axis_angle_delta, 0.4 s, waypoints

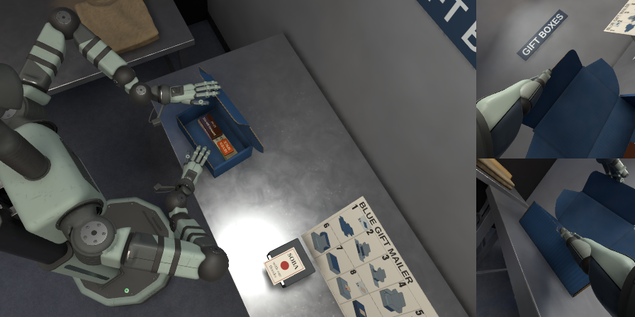R 420 -67 829, 31 35 -89, 81 39 44, 26, tips 47 87 63, 23 123 78, 3 128 86, -14 123 80. L 540 26 1037, 58 -32 -75, -65 37 -66, 26, tips 47 -87 62, 23 -123 78, 3 -129 85, -14 -123 81. Base. Camera 221 -534 2097, 26 29 -92, 81 -59 4

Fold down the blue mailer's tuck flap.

right position: 0.0 -0.1 -0.9; rotation: -0.33 0.95 0.01 1.9; gripper: 2.1; index: -0.1 -0.8 0.9; middle: -0.1 -0.2 0.2; ring: -0.1 -0.5 0.6
left position: -1.0 0.2 -6.7; rotation: 0.55 0.84 0.05 2.3; gripper: 2.3; thumb: 0.0 0.0 0.0; index: -0.1 0.6 0.4; middle: 0.0 0.0 0.0; ring: 0.0 0.2 0.2
base: 0.0 0.0 0.0
